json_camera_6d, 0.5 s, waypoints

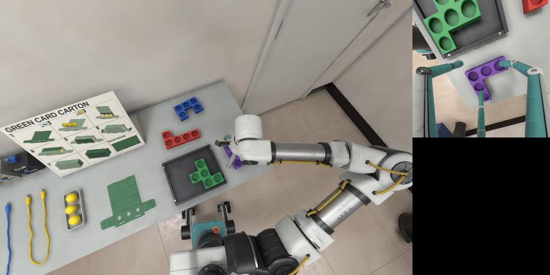R 124 81 765, 0 36 93, 48 -82 31, 100, tips 0 -56 199, 49 28 199, -49 28 199. Base. Camera 1639, 0 -36 -93
{"arm": {"position": [0.124, 0.081, 0.765], "rotation": [-0.879, -0.445, 0.170, 0.476, -0.821, 0.314], "gripper": 0.100, "thumb": [0.000, -0.056, 0.199], "index": [0.049, 0.028, 0.199], "middle": [-0.049, 0.028, 0.199]}, "base": [0.000, 0.000, 0.000]}

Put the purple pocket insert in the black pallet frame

{"arm": {"position": [0.141, 0.078, 0.785], "rotation": [-0.805, -0.556, 0.207, 0.593, -0.755, 0.281], "gripper": 0.100, "thumb": [0.000, -0.057, 0.199], "index": [0.049, 0.028, 0.199], "middle": [-0.049, 0.028, 0.199]}, "base": [0.000, 0.000, 0.000]}
